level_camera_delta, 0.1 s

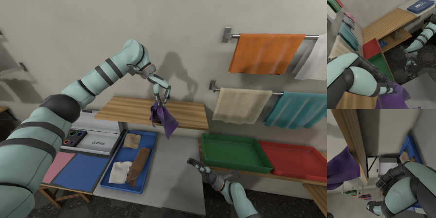R 128 501 279, -78 -63 3, -35 48 80, 28, tips 13 19 104, 18 60 105, 3 60 105. L -6 257 387, -3 96 -27, -100 -3 0, 0, tips 14 -32 106, 18 -43 106, 3 -38 106. Base. Head 9 36. Camera 769, 0 59 81, 100 0 0

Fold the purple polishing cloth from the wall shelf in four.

R499501500497499501499t500500500i500500500m500500500 L498500498499500500500t503465482i497521489m502511493 B500500500 E500500
